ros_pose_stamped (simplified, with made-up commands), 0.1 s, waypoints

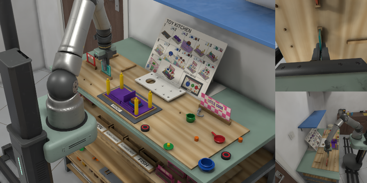R 475 344 62, 1 0 -100, 100 1 1, 3. Base. Camera -540 -1154 1094, 53 65 -55, 77 -64 0
pose: {position: {x: 0.4746, y: 0.3441, z: 0.0624}, orientation: {x: 0.703, y: 0.711, z: 0.003, w: 0.001}}
gripper: {position: 0.0029}
base: {forward: 0.0000, left: 0.0000, turn_left: 0.000}

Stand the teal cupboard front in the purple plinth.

pose: {position: {x: 0.4720, y: 0.3395, z: 0.1068}, orientation: {x: 0.704, y: 0.710, z: -0.001, w: -0.003}}
gripper: {position: 0.0000}
base: {forward: -0.0001, left: 0.0002, turn_left: 0.000}
